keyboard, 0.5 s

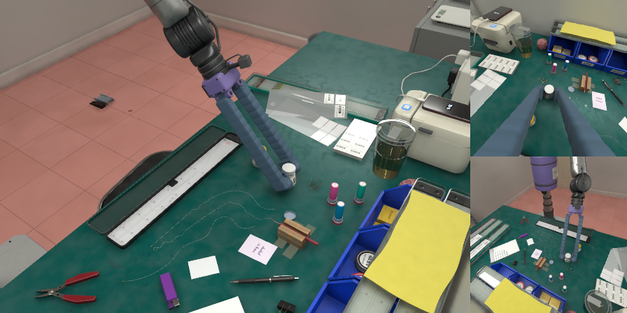R 105 727 770, 53 82 -24, -41 0 -91, 38. Camera 767, -2 65 76, 100 3 0

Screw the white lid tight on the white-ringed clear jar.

> a60 f3 s10 x9
